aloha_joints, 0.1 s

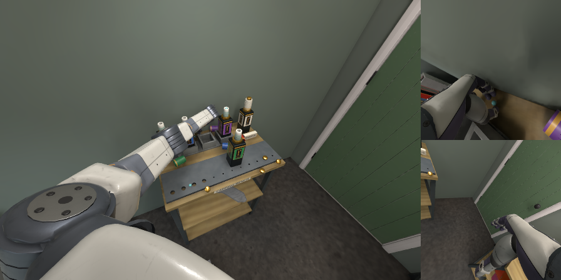R joints -2 142 -33 122 -31 7 162, 427 -456 270, 0 0 -100, 100 0 0, 96, tips 15 -12 123, 21 106 124, 4 106 125, -13 107 122, -28 104 102. L joints 61 24 -50 27 17 -88 108, 653 490 18, 2 2 -100, 27 -96 -2, 23, tips 15 -28 124, 24 -66 126, 6 -66 125, -10 -40 66, -22 -39 59. Torso joints 727. Base. Head 32 44. Camera 120 44 643, 61 38 -69, 53 -85 0
[1.069, 0.423, -0.870, 0.475, 0.303, -1.532, 1.889, 0.24, 0.015, -0.028, 0.124, 0.024, -0.066, 0.126, 0.006, -0.066, 0.125, -0.010, -0.040, 0.066, -0.022, -0.039, 0.059, -0.027, 2.474, -0.583, 2.132, -0.544, 0.118, 2.829, 1.00, 0.015, -0.012, 0.123, 0.021, 0.106, 0.124, 0.004, 0.106, 0.125, -0.013, 0.107, 0.122, -0.028, 0.104, 0.102, 0.727, 0.000, 0.000, 0.000, 0.559, 0.768]

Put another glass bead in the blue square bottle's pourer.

[1.069, 0.414, -0.870, 0.454, 0.300, -1.515, 1.890, 0.24, 0.015, -0.028, 0.124, 0.024, -0.066, 0.126, 0.006, -0.066, 0.125, -0.010, -0.040, 0.065, -0.021, -0.039, 0.059, -0.027, 2.475, -0.583, 2.132, -0.544, 0.118, 2.829, 1.00, 0.015, -0.012, 0.123, 0.021, 0.106, 0.124, 0.004, 0.106, 0.125, -0.013, 0.107, 0.122, -0.028, 0.104, 0.102, 0.727, 0.000, 0.000, 0.000, 0.558, 0.768]
